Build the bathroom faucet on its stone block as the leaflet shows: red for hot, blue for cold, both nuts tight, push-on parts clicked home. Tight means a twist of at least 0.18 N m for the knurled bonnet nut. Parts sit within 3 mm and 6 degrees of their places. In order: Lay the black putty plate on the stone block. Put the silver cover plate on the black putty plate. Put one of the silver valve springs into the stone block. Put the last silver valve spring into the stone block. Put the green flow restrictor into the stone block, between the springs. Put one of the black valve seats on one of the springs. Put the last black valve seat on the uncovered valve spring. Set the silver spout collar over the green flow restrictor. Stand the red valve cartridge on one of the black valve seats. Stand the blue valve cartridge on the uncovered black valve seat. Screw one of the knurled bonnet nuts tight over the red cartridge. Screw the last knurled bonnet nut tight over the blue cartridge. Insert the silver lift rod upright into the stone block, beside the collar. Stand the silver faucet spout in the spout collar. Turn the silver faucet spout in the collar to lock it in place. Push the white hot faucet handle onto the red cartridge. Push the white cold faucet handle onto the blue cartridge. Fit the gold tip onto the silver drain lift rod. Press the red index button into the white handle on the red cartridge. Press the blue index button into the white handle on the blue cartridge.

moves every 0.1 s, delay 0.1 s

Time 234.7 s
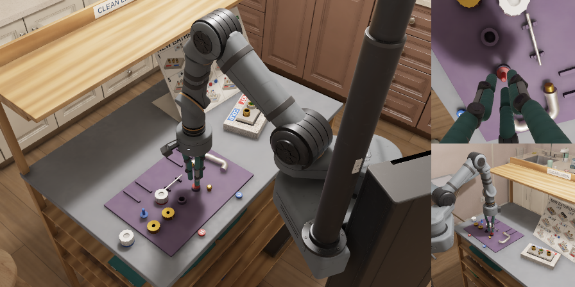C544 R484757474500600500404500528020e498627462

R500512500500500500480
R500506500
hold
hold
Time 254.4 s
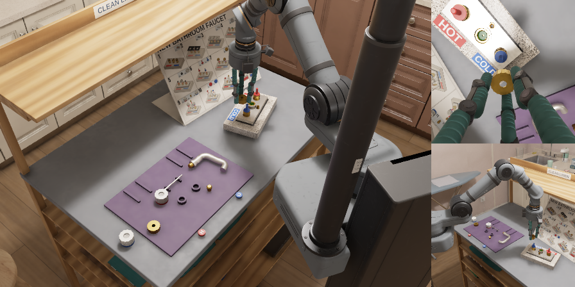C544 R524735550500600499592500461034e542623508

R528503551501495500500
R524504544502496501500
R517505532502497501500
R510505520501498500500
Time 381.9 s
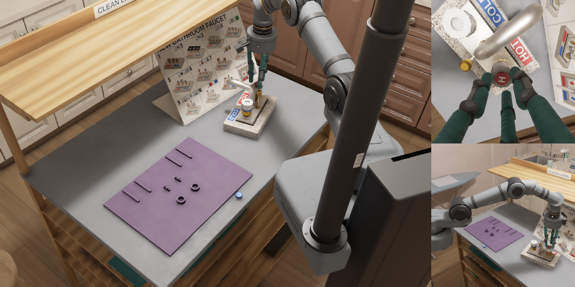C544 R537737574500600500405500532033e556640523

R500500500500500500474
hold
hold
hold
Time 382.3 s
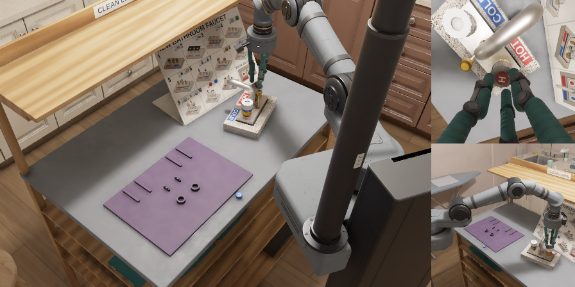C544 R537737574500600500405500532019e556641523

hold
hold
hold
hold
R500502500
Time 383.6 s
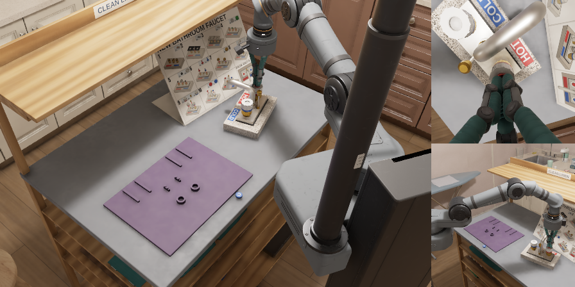C544 R537739574500600500405500532002e556641523

R500504500
R500506500
R500509500
R500510500
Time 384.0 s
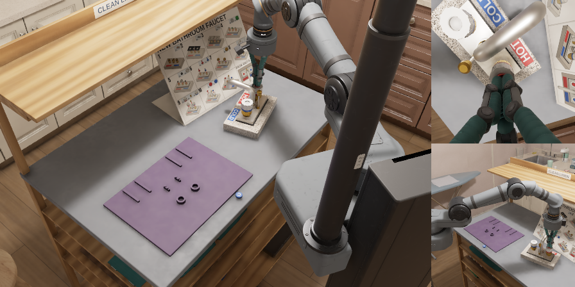C544 R537739574500600501405499532002e556642524

R500513500
R500514500
hold
R500515500
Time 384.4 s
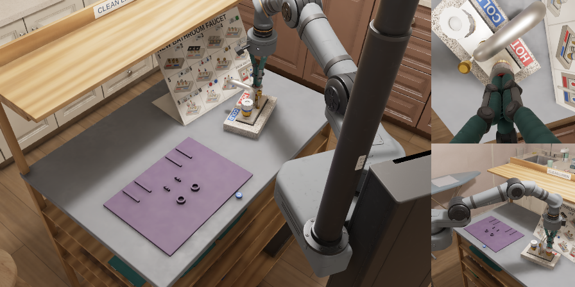C544 R537739574500600501405499532002e556642524

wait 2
R500507500
R500497499
R499481494499498500500
R497465485500496500536
R495463466500495500500
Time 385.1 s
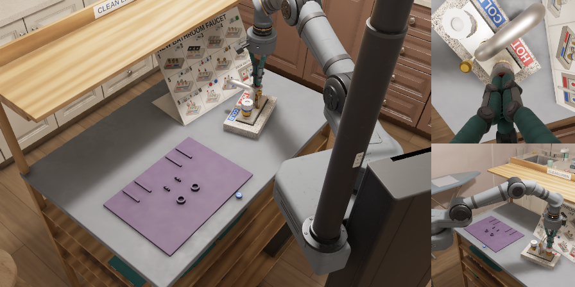C544 R537736574500600500405500531002e557638522

R493472451500494500500
R491483442500493500500e502456465
R490490439499493499500e501465465
R491496437499493499500
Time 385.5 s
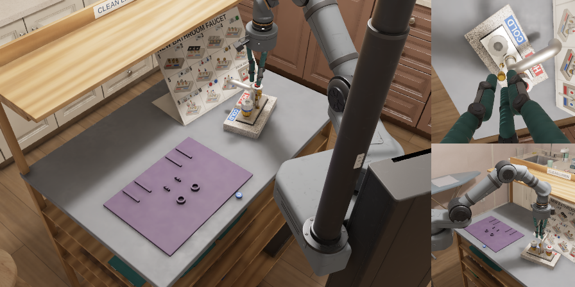C544 R534723555499600501403499522023e557618510

R490500437499493500500
R490504438498492500500
R490507439498493500500
R490510439499493500500
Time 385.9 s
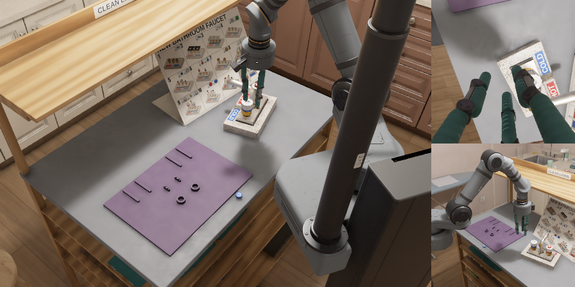C544 R530723528500600501401499511038e556607495

R490512439499493499500
R490515439499493499500
R490518441499493500500
R491522443499492500500
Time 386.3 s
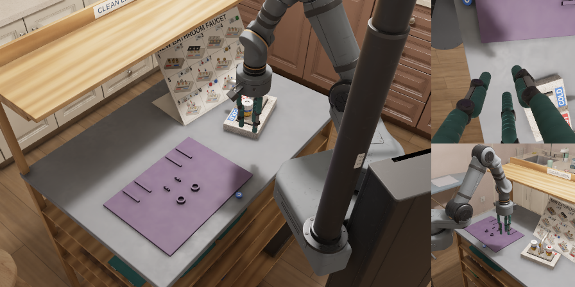C544 R525728502500600501400500501038e549603483

R492526445499492500500e472515477
R491531447499493500500e470521475
R493536451499493500500
R494538462499494500500
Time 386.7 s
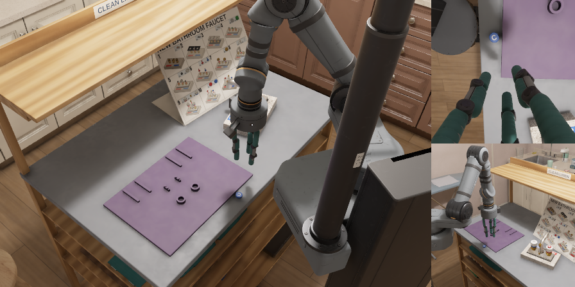C544 R521741475500600501401500488038e532611470

R495538475499495500500
R498531488500496500500
R498521495500497501500
R500511499
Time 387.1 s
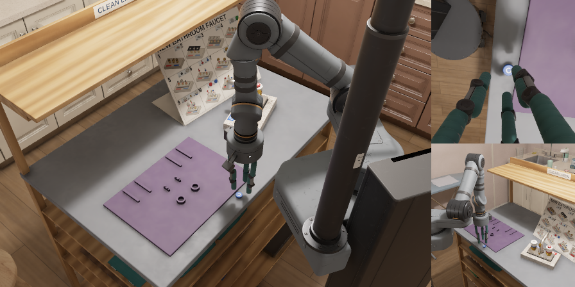C544 R519754465501600500402501482038e522621465

Re531506499
Re533503499
Re533502499
hold
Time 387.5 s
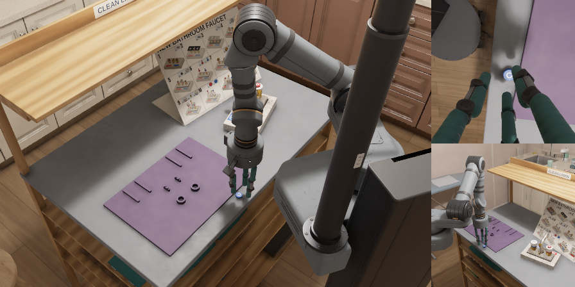C544 R519757465500600500402500480038e520624465

hold
R499505500
R499510500
R499514499
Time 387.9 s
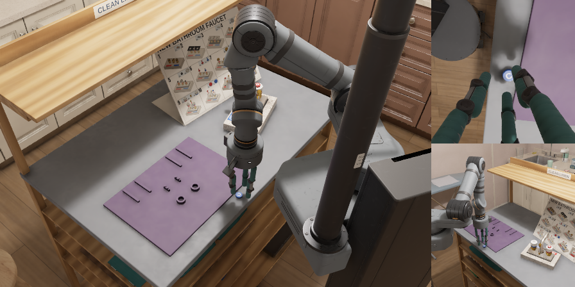C544 R519759465500600500402500481038e520625465

R500516499
R500513500
R500508500500500500476
R500505500
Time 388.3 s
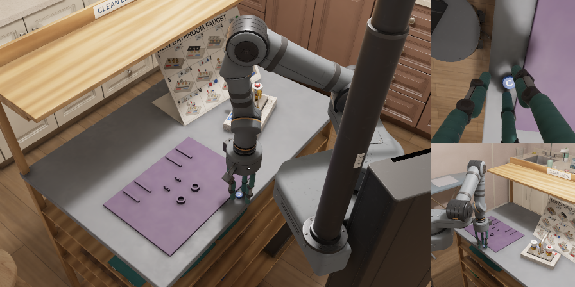C544 R519764465500600500402500480038e517631465

hold
hold
hold
hold
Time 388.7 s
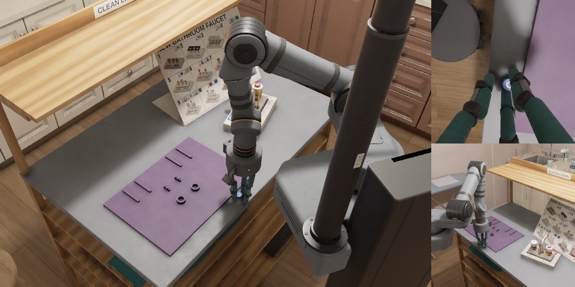C544 R519765465500600500402500480026e516632465

R500492500
R500481501500501500500
R501468507500504500500
R502459516500507500500
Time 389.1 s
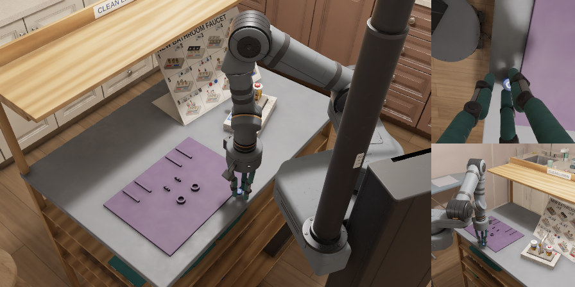C544 R519760465500600500402500482025e518628465

R504457531499509500500e542461522
R505459544499509499500e549468528
R506465554499510499500e545478531
R506471559500511500500
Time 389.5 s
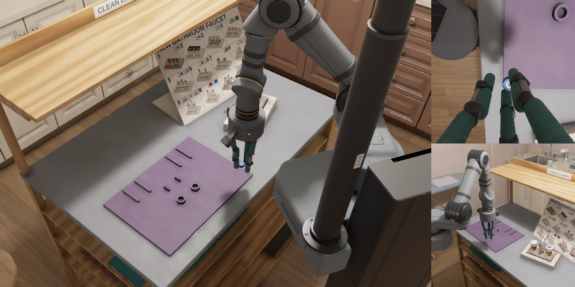C544 R521741480500600499400500494025e535612474

R506478563501510500500
R506483564501510500500
R506487565501510500500
R507490566501510499500
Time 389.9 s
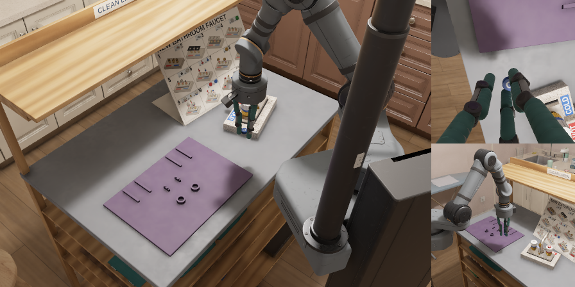C544 R523732506499600499401499510025e548608487

R507493566501510499500
R506496565502510500500
R505500559502509500500
R505503551501508500500
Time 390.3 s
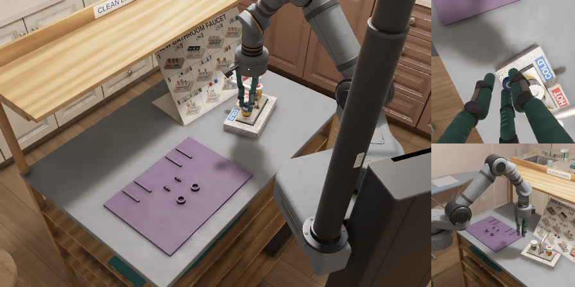C544 R527729537500600499403500526025e553616503

R503506537501506500500
R502508523502503500500
R500505510502501500500
hold
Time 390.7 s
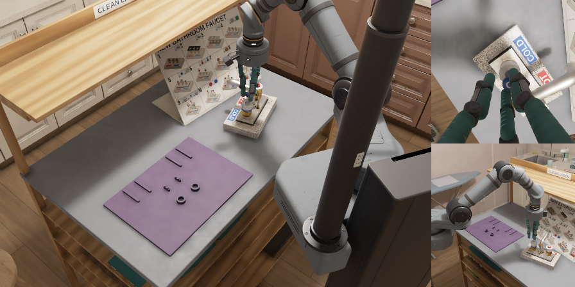C544 R528732548500600500405500532025e553622509

hold
hold
R500507500
R499513500
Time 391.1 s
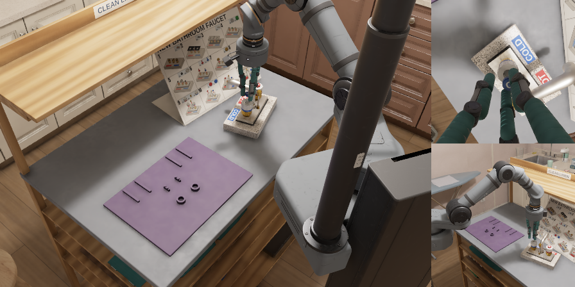C544 R528733548500600500405500532025e553622509

R499515500500501500500
R499513500
R500511499
R500507500
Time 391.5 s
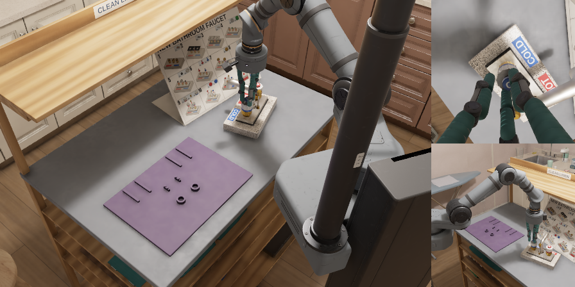C544 R527738548500600500405500533025e552625511

R500504500
R500501500
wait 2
R500501500500500500510
R500501500500500500507
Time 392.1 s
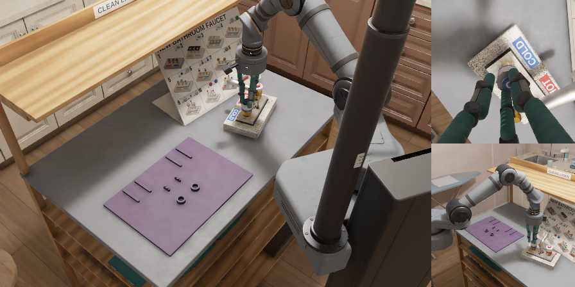C544 R527739548500600500405500533025e552626511

hold
hold
R500497500
R500491500
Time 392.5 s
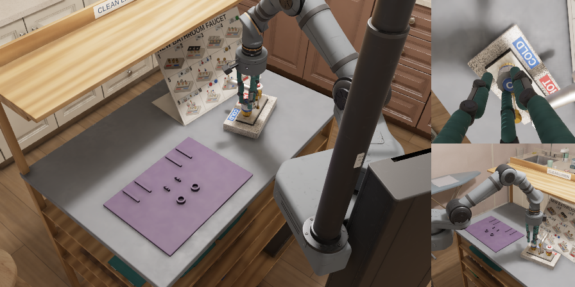C544 R527740548500600500405500533033e552626511

R500490503
R499495507
R498500509
hold
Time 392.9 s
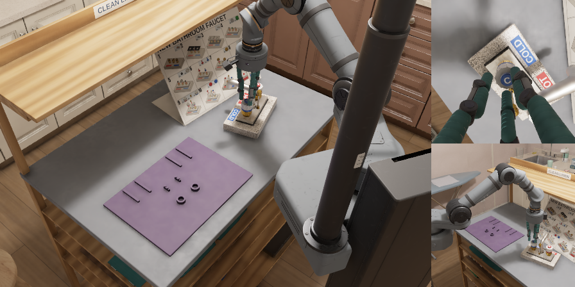C544 R527736549500600501405500532033e552625511

hold
hold
R500499500500500500474
R500500500
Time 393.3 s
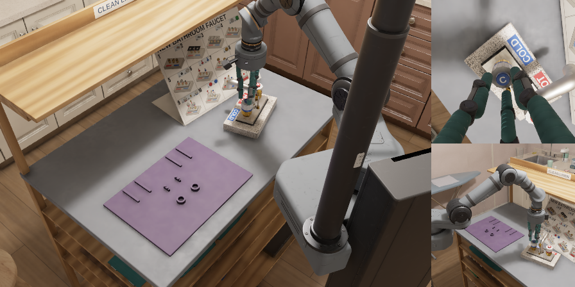C544 R527737550500600500405500533032e552626512

hold
hold
hold
hold
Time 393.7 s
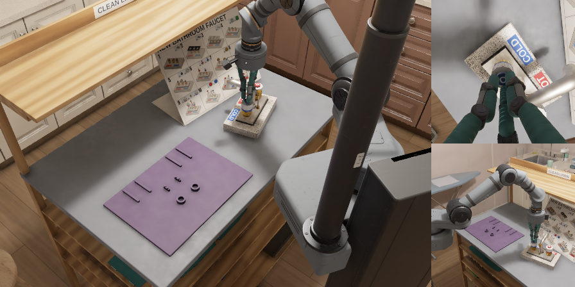C544 R527737551500600500405500533008e552626512

hold
hold
R500503500
R500507500
R500508500
